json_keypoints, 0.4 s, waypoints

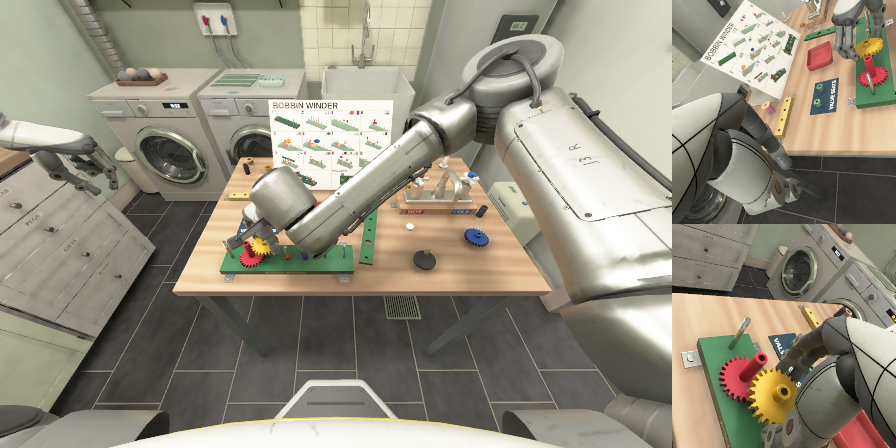R 458 169 83, -1 2 -100, 76 65 1, 55, tips 13 15 134, 26 87 135, 7 86 135, -11 46 60. L 518 509 202, 0 -1 -100, -58 82 -1, 5, tips 16 -36 134, 17 -66 135, 7 -47 80, -11 -44 71. Base. Head 0 48. Camera 133 3 511, 67 0 -75, 0 -100 0
{"right": {"points": [458.8, 166.7, 202.7, 429.3, 144.6, 82.4, 486.8, 193.4, 83.0], "thumb": [12.8, 15.1, 134.0], "index": [25.9, 87.4, 135.4], "middle": [6.5, 86.2, 135.3], "ring": [-10.7, 46.3, 60.1]}, "left": {"points": [517.7, 509.6, 321.7, 510.9, 519.0, 201.6, 525.0, 498.9, 201.8], "thumb": [16.1, -35.7, 134.4], "index": [16.8, -66.1, 135.4], "middle": [7.1, -46.8, 80.0], "ring": [-10.6, -43.7, 70.8]}, "base": [0.0, 0.0, 0.000], "head": [-0.001, 0.838]}

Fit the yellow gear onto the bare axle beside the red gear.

{"right": {"points": [458.8, 166.5, 193.8, 432.0, 153.1, 73.6, 484.2, 184.7, 74.0], "thumb": [12.8, 30.1, 132.0], "index": [24.8, 78.9, 134.5], "middle": [6.4, 80.1, 133.9], "ring": [-10.6, 45.6, 60.7]}, "left": {"points": [517.7, 509.9, 321.6, 510.9, 519.1, 201.6, 525.1, 498.9, 201.7], "thumb": [16.2, -35.5, 134.5], "index": [17.3, -66.3, 135.5], "middle": [7.1, -46.8, 80.1], "ring": [-10.6, -43.9, 70.6]}, "base": [0.0, -0.1, 0.001], "head": [-0.002, 0.838]}
